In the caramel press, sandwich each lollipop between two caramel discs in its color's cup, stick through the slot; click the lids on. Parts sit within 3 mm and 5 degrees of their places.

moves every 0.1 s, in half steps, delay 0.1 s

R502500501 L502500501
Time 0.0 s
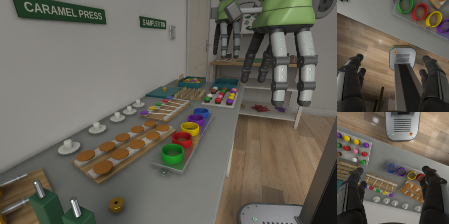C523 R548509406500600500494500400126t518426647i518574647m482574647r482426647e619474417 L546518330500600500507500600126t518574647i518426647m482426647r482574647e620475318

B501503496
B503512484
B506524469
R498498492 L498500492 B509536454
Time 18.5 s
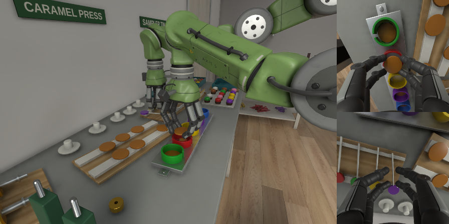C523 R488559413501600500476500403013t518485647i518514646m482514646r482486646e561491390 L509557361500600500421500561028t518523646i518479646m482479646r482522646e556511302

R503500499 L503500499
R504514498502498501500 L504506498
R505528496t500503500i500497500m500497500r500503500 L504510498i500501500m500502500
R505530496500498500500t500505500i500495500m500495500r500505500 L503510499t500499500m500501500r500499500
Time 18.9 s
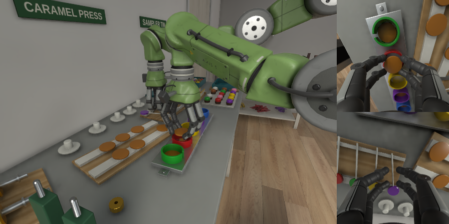C523 R488561412500600500477500403014t518485647i518515647m482515647r482484647e562492390 L509558361500600500421500561028t518523646i518479646m482479646r482522646e556512302

R503518499t500505500i500495500m500495500r500505500 L503506499t500501500i500499500m500499500r500501500
R502508501t500505500i500495500m500495500r500505500 Lt500502500i500499500m500499500r500502500
Rt500505500i500495500m500495500r500505500 L501496498t500503500i500498500m500498500r500502500
Rt500505500i500495500m500495500r500505500 L497482498t500503500i500497500m500497500r500503500
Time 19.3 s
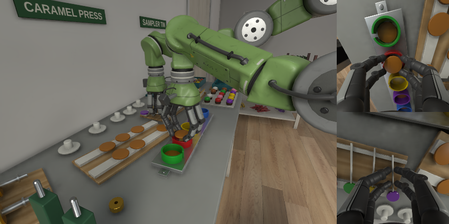C523 R488565412500600500477500403002t518491647i518509647m482509647r482490647e562493390 L509559361500600500421500561032t518525646i518477646m482477646r482523646e556512302

R504496498t500501500i500499500m500498500r500503500 L487466494i500496500m500496500r500503500
R504484498t500504498i500494497m500494497r500505497 L457462486i500496500m500496500r500504500
R505468496r500506497 L423470475t500502500i500497500m500497500r500504500
R516444491r500505497 L400482467i500498500m500498500
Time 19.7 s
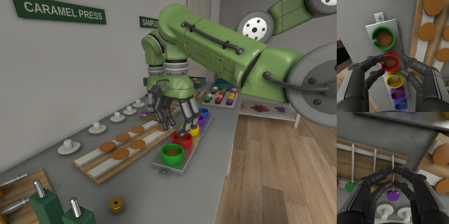C523 R489563412500600500477500403000t518492647i518509647m482508647r482492647e562493390 L503553359500600500421500561037t518527646i518473646m482473646r482527646e554510303

R535434483500502500500 L392492464i500498500m500498500
R561450469500506500500 L393498463
R585476455500508500500 L395500464
R598494450499508497500 L408514468
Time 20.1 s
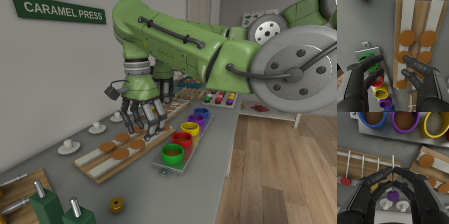C523 R497552408499600500475500403000t518492647i518508647m482508647r482491646e570495387 L480552351501600500421501561041t518529646i518471646m482471646r482529646e543506307

R600498451499510497500 L427528476
R598500450499512497500 L457534486
R598502450498512499500 L480528494
R600502451498510499500 L498518499
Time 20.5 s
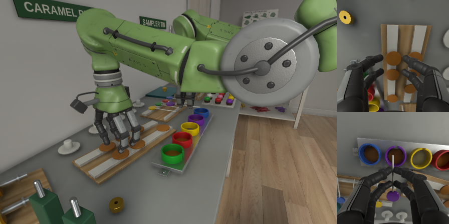C523 R517552398499600501468500405000t518492647i518508647m482508647r482491646e589503380 L467558347501600500421501561041t518529646i518471646m482471646r482529646e533505308

R596506453499510497500
R580520459499510497500
R559536469499508497500
R534538482499506497500
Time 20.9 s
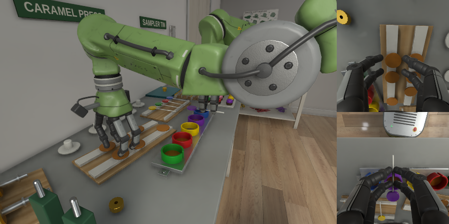C523 R535554389499600500461500408000t518492647i518508647m482508647r482491646e608507375 L467559347500600500421500561041t518529646i518471646m482471646r482529646e533505308

R514528493
R504514498500502500500
hold
hold
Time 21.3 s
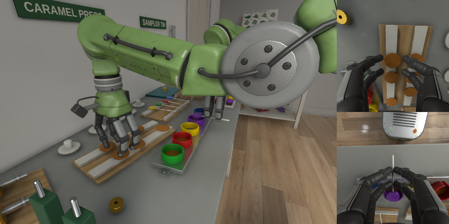C523 R538559387500600500459500409000t518492647i518508647m482508647r482491646e613509374 L466559347500600500421500561041t518529646i518471646m482471646r482529646e533505308

hold
hold
R496512502 L501514498
R492522502 L503530499t500499500i500502500m500502500r500498500
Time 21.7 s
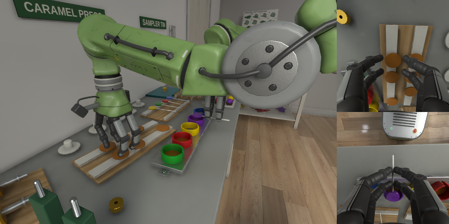C523 R538560388500600500459500409000t518492647i518508647m482508647r482491646e613509374 L467560347500600500421500561041t518529646i518471646m482471646r482529646e533505308

R493524500 L502530501t500496500i500504500m500504500r500496500
R498518499i500496499m500497499r500503499 L502520501m500504500r500496500
R501512498t500501500i500499500m500499500r500501500 L503510499i500504500m500504500r500496500
R503506499t500499500i500501500m500501500r500499500 Lt500497500i500504500m500504500r500496500
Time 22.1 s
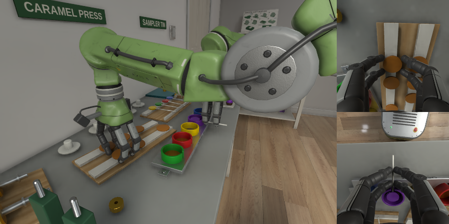C523 R537564388500600500459500409000t518492647i518509647m482508647r482491647e612511374 L467565347500600500421500561034t518525646i518474646m482474646r482525646e533506308

Rt500498500m500501500r500499500 Lt500501500i500501500m500501500r500499500
R503496499t500498500i500502500m500502500r500498500 L501496498t500498500i500504499m500504499r500496499
R500482500t500497500i500503500m500503500r500497500 L500482500
R499464504t500494500i500506500m500506500r500494500 L503462502t500497500i500504499m500505499r500496499
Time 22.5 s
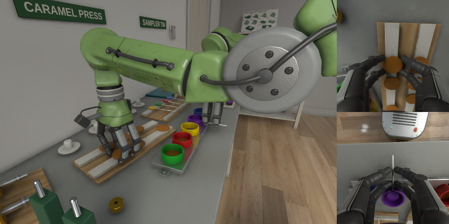C523 R537564388500600500459500409004t518490647i518510647m482510647r482490647e612511374 L467565347500600500421500561031t518524646i518476646m482476646r482523646e533507308

R496444521r500496500 L518440512r500496499
R488436543r500497500 L536430526
R477452571500504500500 L559448544m500503499
R470478593500506500500 L579476562
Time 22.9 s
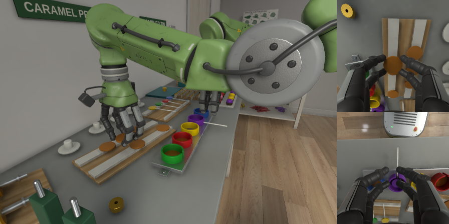C523 R534553394500600500459500409015t518485647i518516647m482515647r482485647e609508375 L471553351499600501421499561030t518523646i518477646m482478646r482523646e535505309

R465496604500506500500 L588496570
R464500605500506500500 L590500571
R465498604502506501500 L588500570
R466498602502508501500 L589498569
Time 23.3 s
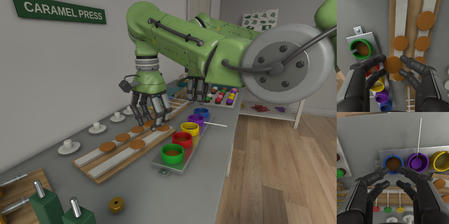C523 R527552415500600499455499411015t518484647i518516647m482515647r482485647e597505382 L489552365499600500421500561029t518523646i518477646m482478646r482522646e542506312

R466498602502508501500 L592498568
R465498604502508501500 L590500567
R465498604502508501500 L589500569m500502500
R464502601502508501500 L585500568
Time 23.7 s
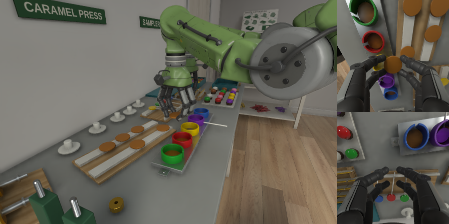C523 R518552440501600499449499414015t518484647i518516647m482515647r482485647e581498397 L509552382499600500421500561029t518523646i518477646m482478646r482522646e549506318

R469514587503506502500 L577508561
R476526568503506502500 L565516550
R487530537 L543522529
R494526513 L521522512
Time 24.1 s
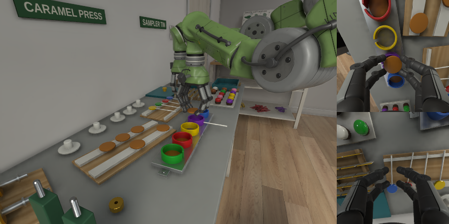C523 R513557455500600499446500416015t518484647i518516647m482515647r482485647e573493407 L523555394500600499421500561029t518523646i518477646m482478646r482522646e552506323

R498516499 L507514500
hold
hold
hold
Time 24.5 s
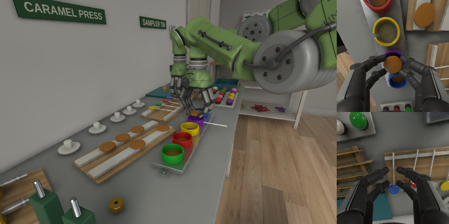C523 R512559455500600500446500416015t518484647i518516647m482515647r482485647e573494407 L524557394500600500421500561029t518523646i518478646m482478646r482522646e553507323

hold
hold
R501498496
L499498497t500498499
hold
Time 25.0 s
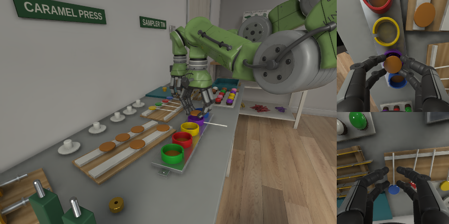C523 R512559455500600500446500416015t518484647i518516647m482515647r482485647e573494407 L524557394500600500421500561029t518523646i518478646m482478646r482522646e553507323

L499498497
Lr500498500
hold
R501506496500502500500 L501502498
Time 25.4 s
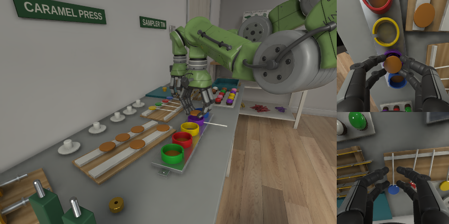C523 R512559455500600500446500416015t518484647i518516647m482515647r482485647e573494407 L523557394500600500421500561029t518522646i518478646m482478646r482522646e552507323

R500522493 L501508498
R500528493t500507500i500494500m500494500r500506500 L501512498t500499500i500501500m500501500r500499500
R499522497 L501508498t500501500i500501500m500500501r500500499
R501512498t500507499i500494499m500494499 L501504498i500499500m500499500r500501500
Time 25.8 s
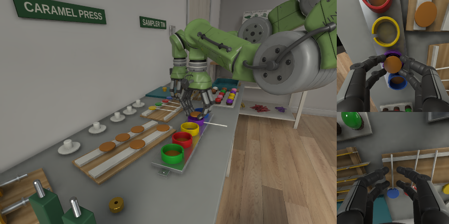C523 R512563454500600500445500417013t518486647i518515647m482514647r482485647e573495407 L523559394500600500421500561029t518522646i518477646m482478646r482522646e553507323

R501504498t500507499i500493499m500494499r500506499 Lt500502500i500498500m500498500r500502500
Ri500494500m500494500r500506500 L498490496t500502500i500497500m500497499r500503500
Rt500501499i500498499m500499499r500501499 L496474495t500503500i500497500m500497500r500503500
R502490497t500503498i500494497m500495497r500505497 L474464492t500503500i500497500m500496500r500504500
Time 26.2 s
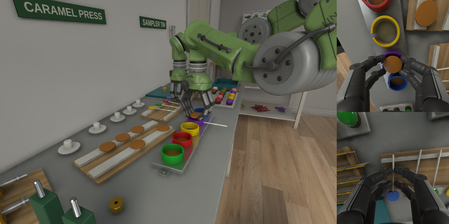C523 R512565455500600500445500417001t518493647i518510648m482509648r482491648e573495407 L523558394500600500421500561034t518525646i518475646m482476646r482524646e552507323

R502474497 L441464485t500503500i500497500m500496500r500504500
R506452487r500505498 L412474478
R518432469i500495498 L398486473
R535440444500498500500 L395494471
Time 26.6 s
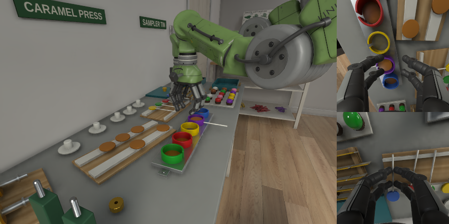C523 R513560454500600500445500417000t518492647i518509647m482508646r482492646e574495406 L512552391500600500421500561040t518528646i518472646m482472646r482528646e548505324

R549464419500494500500 L395498471i500499500
R559488404499492497500 L396498472
R562498399499492497500 L393498473
R561500401498492499500 L403508476
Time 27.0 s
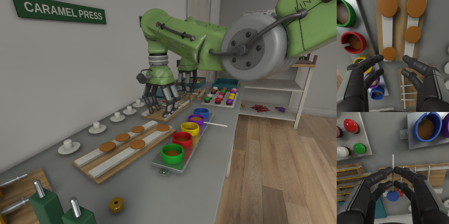C523 R523551437499600501448500414000t518492647i518509647m482508646r482492646e589502392 L487552385501600500421501561041t518528646i518471646m482471646r482529646e534499326

R562502402498492499500 L420524480
R562502402498490499500 L445534485
R561502401498490499500 L474532492
R555510409497492498500 L495520497
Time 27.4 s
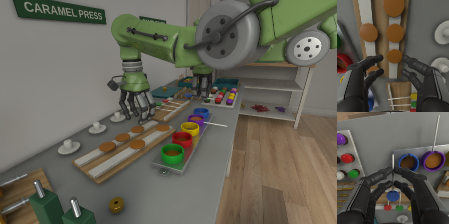C523 R535552420499600501453500412000t518492647i518509647m482508646r482492646e601506382 L473556381501600500421501561041t518528646i518471646m482471646r482529646e527497327

R549526427498492496500 L504508498
R534536448498494499500 L503502499
R518536473500496500500
R507524490498498499500
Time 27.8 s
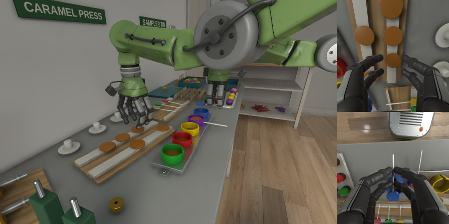C523 R544556405500600500458500409000t518492647i518509647m482508646r482492646e614509374 L472559381500600500421500561041t518528646i518471646m482471646r482529646e527497327

hold
R501502498
hold
hold
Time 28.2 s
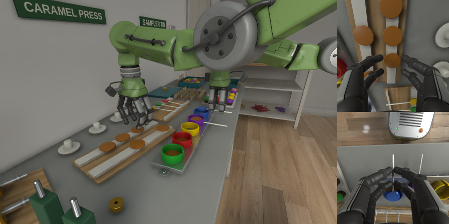C523 R545559404500600500459500409000t518492647i518509647m482508646r482492646e615510374 L472559381500600500421500561041t518528646i518471646m482471646r482529646e527497327

hold
R497510501502498501500 L503516499
R494520501 L503530499t500499500i500502500m500502500r500498500
R494522501t500504498m500497499r500504499 L504532498t500497500i500504500m500504500r500496500
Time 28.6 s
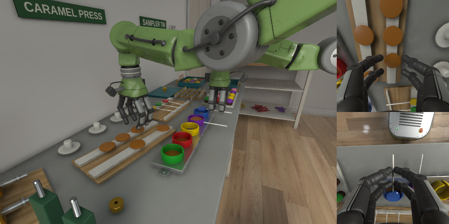C523 R545560404500600500459500409000t518492647i518509647m482508646r482492646e615510374 L472560381500600500421500561041t518528646i518471646m482471646r482529646e527497327

R500518500t500503498i500496498r500503499 L501518498
R503512499t500501500i500499500m500499500r500501500 L501510498t500497501i500504501m500504501r500496501
Rt500499500i500501500m500501500r500499500 Lt500497501i500504501m500504501r500496501
R501500498t500498500i500501500 Lt500496500i500504500r500497500
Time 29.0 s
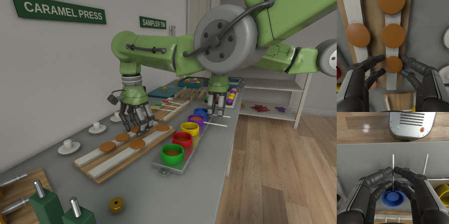C523 R544564404500600500459500409001t518492647i518509647m482509647r482491647e615511374 L472565381500600500421500561033t518525646i518475647m482475647r482524647e527498327

R501498498t500498500i500502500m500502500r500498500 L502496497t500497499i500505498m500505498r500495498
R501484498t500497500i500503500m500503500r500497500 L501484498i500505498m500505498r500495498
R499468502t500494500i500506500m500506500r500494500 L504468498
R489446509i500504500 L514442497i500503499m500503499
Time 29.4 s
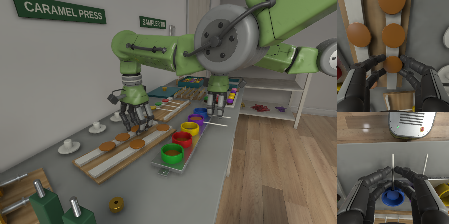C523 R544563404500600500459500409006t518490647i518511647m482510647r482489647e615511374 L472564381500600500421500561029t518523646i518478646m482478646r482523646e527498327

R477434523500502500500r500497500 L532430495
R457448546500506500500 L562444493
R441476564500510500500 L590474490
R431494572500512500500 L603494489
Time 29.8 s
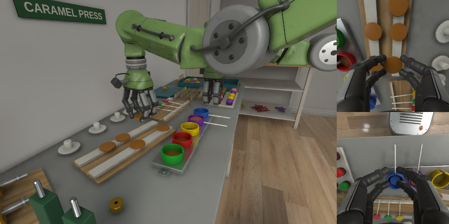C523 R539553409500600500458500409014t518485647i518515647m482515647r482485647e607507377 L479552381499600501421499561029t518523646i518478646m482478646r482522646e532499325

R428498572500512500500 L606498489
R430498573502514501500 L606500489
R430498573502514501500 L604504488
R430498573502514501500 L591512489
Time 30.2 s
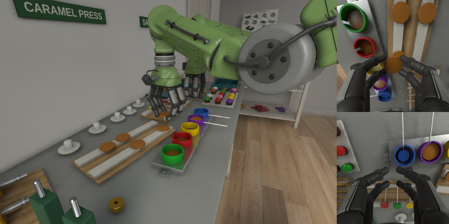C523 R522552426501600500449500414015t518485647i518515647m482515647r482485647e586503391 L503552379499600501421499561029t518523646i518478646m482478646r482522646e548507316

R431502572502514501500 L573522491
R441516560502512504500 L547524495
R457528543502510504500 L524522497
R475532524502508501500 L509514497
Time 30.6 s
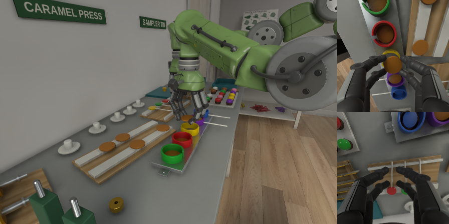C523 R509554440501600499441500419015t518485647i518515647m482515647r482485647e573497400 L515556378499600500421499561028t518523646i518478646m482478646r482522646e553510312

R489524509502506501500
R500514500
hold
hold
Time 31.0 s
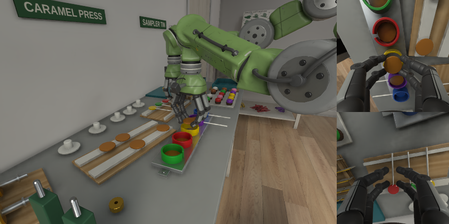C523 R506558442501600500438500421015t518485647i518515647m482515647r482485647e572496401 L516557377500600500421500561028t518523646i518478646m482478646r482522646e554510311

hold
R499516497 L498506499i500502500
R499532494500502500500t500503500i500496500m500497500r500503500 L498512499r500498500
R501532496t500505500i500494500m500495500r500506500 L501512498t500499500i500501500m500501500r500499500
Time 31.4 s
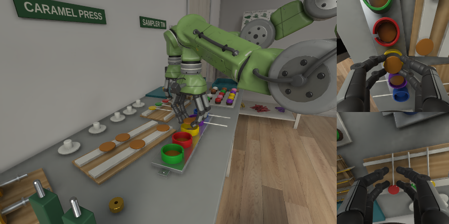C523 R506560442500600500438500421015t518485647i518515647m482515647r482485647e572497401 L516557377500600500421500561028t518523646i518478646m482478646r482522646e554510312

R501520498t500505500 L501506498t500501500i500499500m500499500r500501500
R501508498t500505500i500494500m500495500r500506500 Lt500502500i500498500m500498500r500501500
Rt500505500i500494500m500495500r500506500 L501496498t500503500i500498500m500498500r500502500
Rt500505500m500495500r500506500 L498484496t500503500i500497500m500497500r500503500
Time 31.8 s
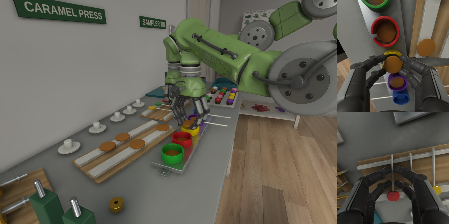C523 R506565442500600500437500422002t518491647i518509647m482510647r482491647e572498401 L516559377500600500421500561031t518524646i518477646m482477646r482523646e554511311

R502496497t500502499i500496498m500498499r500503498 L487468494t500503500i500496500m500496500r500504500
R502484497t500504498i500493496m500494497r500506497 L458462484m500496500r500504500
R502466494i500492496 L428468474t500502500i500497500r500503500
R503444481i500494497 L407480467i500498500m500498500r500502500
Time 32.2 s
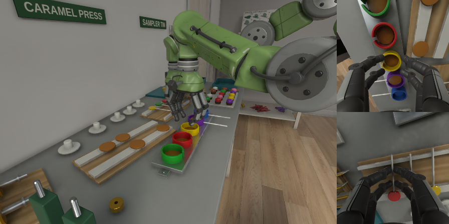C523 R506564442500600500437500422001t518491647i518508647m482509647r482492647e572498401 L512554376500600500421500561037t518527646i518474646m482473646r482526646e552509312

R507432461500498500500m500495498 L398492466
R512450431500496500500 L395498464i500499500r500501500
R517476406500494500500 L397498463
R520494393498494499500 L397498463
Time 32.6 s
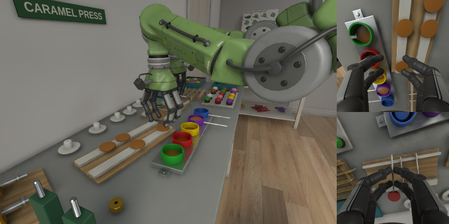C523 R508553435499600500438500421000t518491647i518508647m482509647r482492647e575499397 L491552369501600500421501561040t518528646i518472646m482472646r482528646e543506314

R520498391498494499500 L397498463
R519500392500492500500 L396498465
R520502393500490500500 L398502466
R520500393498490499500 L413516471
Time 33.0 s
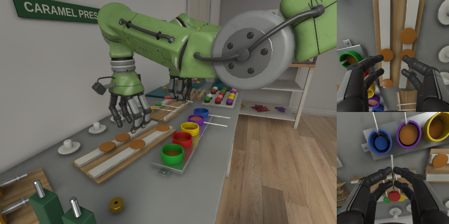C523 R512552413499600501442500418000t518491647i518508647m482509647r482492647e583504385 L469552361501600500421501561041t518528646i518471646m482471646r482529646e530501316

R520500393498490499500 L433530477
R520500393498490499500 L463532487
R521500392498490499500 L486526496
R520498393498490499500 L500514500
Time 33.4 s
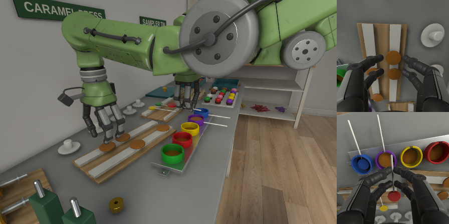C523 R516552390499600501448500414000t518491647i518508647m482509647r482492647e591507377 L454557356501600500421501561041t518528646i518471646m482471646r482529646e520497316

R521500396498490499500 L503504499
R521500396498492499500
R520504398497492501500
R516520415499492502500
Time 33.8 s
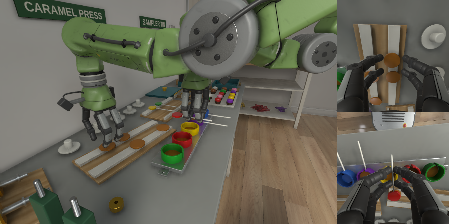C523 R521552366500600501455501411000t518491647i518508647m482509647r482492647e596509370 L454559356500600500421500561041t518528646i518471646m482471646r482529646e520498316

R512534438
R507534464498496499500
R503526485
R502516497
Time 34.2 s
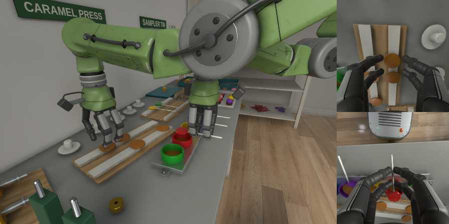C523 R523558355500600501458501409000t518491647i518508647m482509647r482492647e597511369 L454559356500600500421500561041t518528646i518471646m482471646r482529646e520498316

hold
hold
hold
hold
R502498501
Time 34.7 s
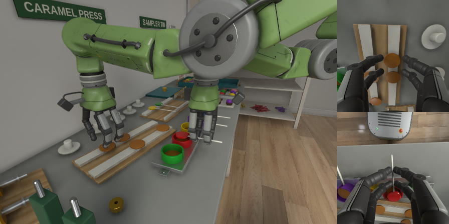C523 R523560354500600500459500409000t518491647i518508647m482509647r482492647e597511369 L454559356500600500421500561041t518528646i518471646m482471646r482529646e520498316

hold
Rt500504498i500495499 L503498502
hold
L504498501
hold
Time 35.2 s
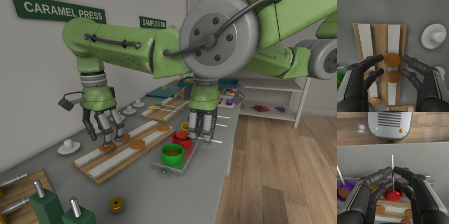C523 R522560354500600500459500409000t518492647i518508648m482509647r482492647e597511369 L454559357500600500421500561041t518528646i518471646m482471646r482529646e520498316

hold
R502510504 L504516498
R501520506 L505530496t500498500i500502500m500502500r500498500
R501522506 L504532498t500496500i500504500m500504500r500496500
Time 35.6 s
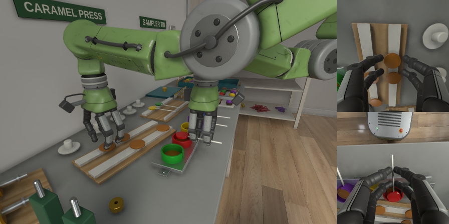C523 R523561355500600500459500409000t518492647i518508648m482509647r482492647e597512369 L455562356500600500421500561041t518528646i518471646m482471646r482529646e521498316

R501516503t500503499i500495498m500496499r500504498 L501520498i500504500r500496500
R503510499t500501499i500498499m500499499r500501499 Lt500496500i500504500m500504500r500496500
R503504499t500499500i500501500m500501500r500499500 Lt500499500i500501500m500501500r500499500
Rt500499500i500502500m500501500r500499500 L503498499t500498499i500504499m500504499r500496499
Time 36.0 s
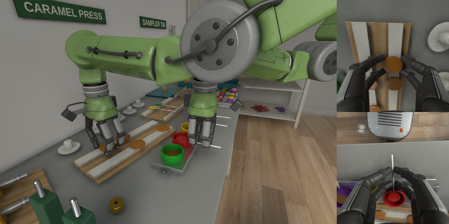C523 R522565355500600500459500409002t518491647i518509648m482510647r482492647e598513369 L455565356500600500421500561032t518524646i518476646m482476646r482525646e521499316

Rt500498500i500502500m500502500r500498500 L503496499r500496499
R502482501t500497500i500503500m500503500r500497500 L503484499t500497499i500504499m500504499r500495499
R499464504t500494500i500507500m500506500r500494500 L504468501t500497500
R493442522i500506499m500504500r500494500e486476503 L516444501e499498502
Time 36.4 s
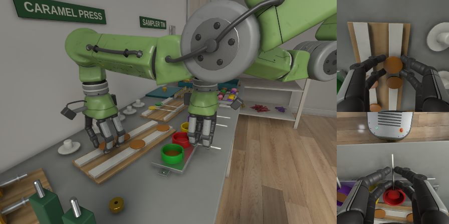C523 R522562355500600500459500409007t518488647i518511648m482512647r482489647e598512369 L455564356500600500421500561030t518523646i518477646m482477646r482523646e521499316

R484434542i500504499 L532430502
R474454572 L562444505
R465482592 L589474506
R460494603 L603492508498502499500
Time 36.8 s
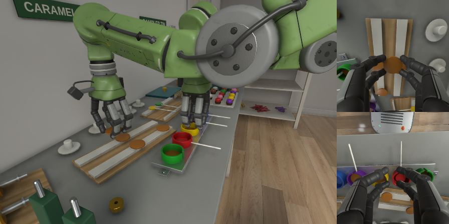C523 R518552366500600500458500409016t518484647i518516647m482515647r482484647e594508370 L464552357499600501421499561029t518523646i518477646m482477646r482523646e526500315

R459496605 L606498510
R459498605502502501500i500499500 L607500509
R459498605 L608500507
R461498602 L607500506
